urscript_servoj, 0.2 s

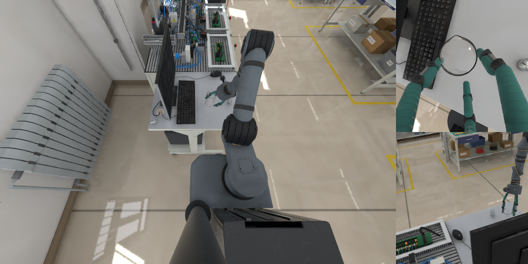R joints -7 19 51 121 101 31 -4, 627 61 126, 35 36 -86, 82 -57 10, 81. Torso joints 856. Camera 1 169 888, 43 0 -90, 0 -100 0
servoj([-0.1261, 0.3392, 0.8942, 2.1044, 1.7567, 0.5442, -0.0631])
rq_move(93)
set_torso([0.856])

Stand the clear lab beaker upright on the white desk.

servoj([-0.1358, 0.3140, 0.9358, 2.0661, 1.7724, 0.4872, -0.1863])
rq_move(112)
